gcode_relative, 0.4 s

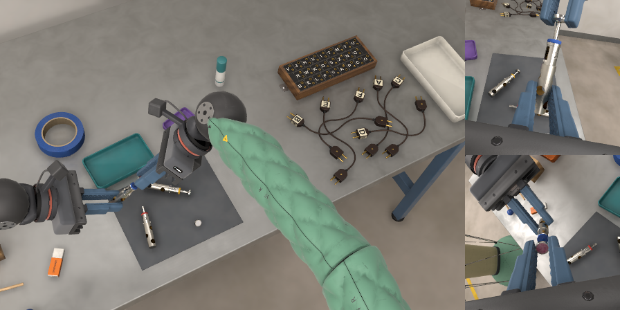R 859 -22 245, -33 59 -74, 94 14 -32, 16. L 827 32 180, 45 -77 -45, -87 -50 0, 16. Camera 381 -214 1227, 50 4 -86, 21 -97 8

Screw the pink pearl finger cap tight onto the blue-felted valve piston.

T1 G91 G1 X-0.8 Y0.5 Z0.2 A-9.6 B11.9 C-17.4 S26.1
T2 G91 G1 X-0.3 Y0.3 Z0.2 A0.0 B0.0 C0.0 S0.0
